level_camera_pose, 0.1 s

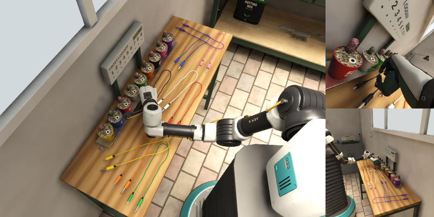R -91 1010 653, -4 91 41, -20 -41 89, 0, tips 18 36 107, 19 58 108, 6 43 74, -10 40 66, -22 39 60. Base. Camera 1064, -1 86 51, 100 1 0
R477753413496591541480459589000t500500500i500500500m500500500r500500500l500500500 B500500500

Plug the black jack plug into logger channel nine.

R475754411490594531501469595000l500500501
